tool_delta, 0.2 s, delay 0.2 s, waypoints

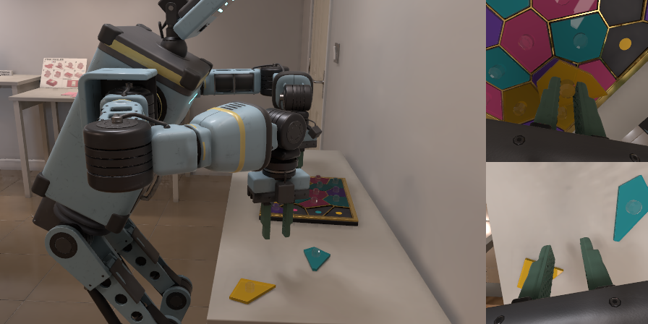R 73 393 830, 0 100 1, 96 0 27, 31. L 148 394 1214, 0 100 1, -96 1 -29, 17. Base. Camera 472, 1 29 96, 100 -2 0

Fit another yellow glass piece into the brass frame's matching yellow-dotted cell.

R436430509500500500500 L546556509500501447484 B500500500
